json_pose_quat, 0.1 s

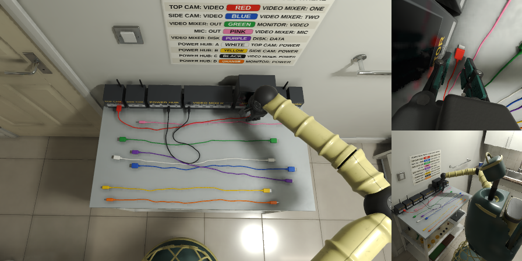R 814 -378 49, 14 1 -99, -99 -9 -14, 33. Base. Camera 371 -115 1119, 33 -1 -94, -4 -100 0
{"arm": {"position": [0.814, -0.378, 0.049], "rotation": [0.052, -0.735, 0.674, -0.049], "gripper": 0.033}, "base": [0.000, 0.000, 0.000]}

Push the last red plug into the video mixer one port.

{"arm": {"position": [0.815, -0.378, 0.048], "rotation": [0.052, -0.735, 0.674, -0.051]}}
